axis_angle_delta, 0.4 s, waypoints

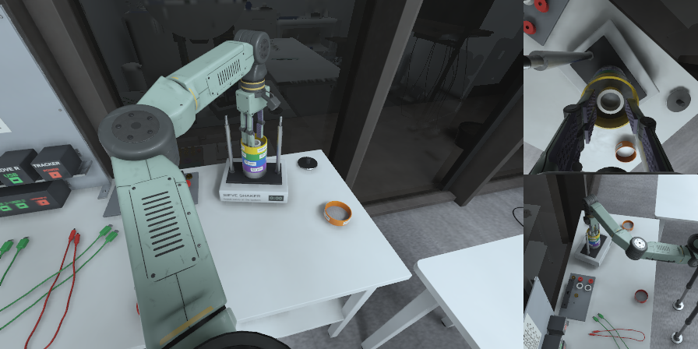R 833 -120 974, 0 0 -100, 61 -79 0, 41. Base. Head -12 42. Camera 238 -17 1354, 73 -15 -67, -21 -98 0

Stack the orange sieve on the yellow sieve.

position: -3.4 -0.9 2.5
